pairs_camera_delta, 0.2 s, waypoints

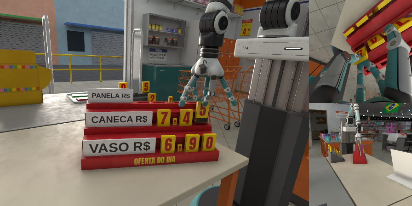R 170 -6 657, -6 96 26, -21 -27 94, 7, tips 0 -12 146, 89 -29 145, 6 10 146, -7 9 146, -100 -33 140. Base. Camera 338, 6 -96 -26

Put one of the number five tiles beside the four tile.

position x=+0 y=+9 z=+2 grip=+5 thumb thumb_x=+0 thumb_y=+27 thumb_z=-21 index index_x=+0 index_y=+0 index_z=+0 middle middle_x=-10 middle_y=-22 middle_z=-16 ring ring_x=+10 ring_y=-25 ring_z=-18 little little_x=+0 little_y=+0 little_z=+0 | base forward=+0 left=-1 turn_left=+0.0
